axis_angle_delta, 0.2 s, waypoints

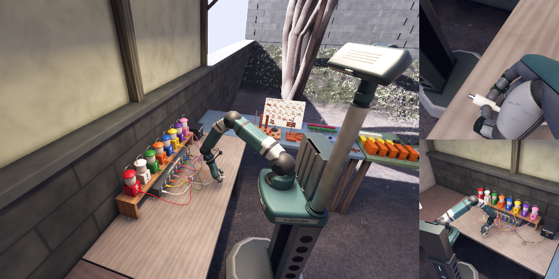R 330 -279 819, -61 -24 -76, 9 93 -36, 1, tips 18 35 106, 19 56 107, 7 44 64. Base. Camera 374 785 1752, 4 -86 -51, -100 -6 2

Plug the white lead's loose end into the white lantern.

position: 0.9 1.6 0.8; rotation: -0.60 0.16 -0.78 17.3; gripper: 0.0; thumb: 0.2 1.5 -0.8; index: 0.3 -1.3 -0.7; middle: 0.0 0.1 -0.1
base: 0.1 0.0 -0.1
